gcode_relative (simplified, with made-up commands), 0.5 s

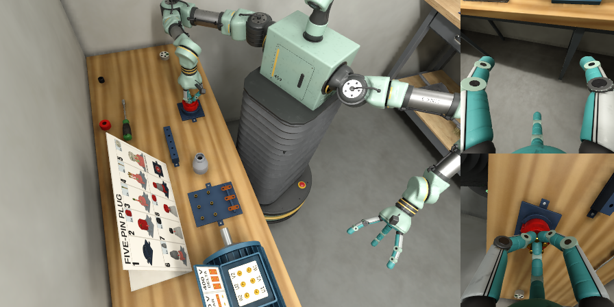R 330 -296 89, 1 0 -100, 80 -60 1, 4, tips 0 -10 146, 8 4 146, -9 5 146. L 296 575 68, 76 3 -65, 24 -94 24, 142, tips 0 82 147, 71 -41 147, -71 -41 147. Base. Camera 849 401 992, -42 -36 -84, -72 70 6

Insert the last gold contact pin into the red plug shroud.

T1 G91 G1 X0.0 Y1.1 Z1.7 A0.0 B0.0 C0.0 S9.3
T1 M100 (thumb) 0.0 -14.3 5.8
T1 M100 (index) 16.6 9.2 9.1
T1 M100 (middle) -16.6 9.4 8.6
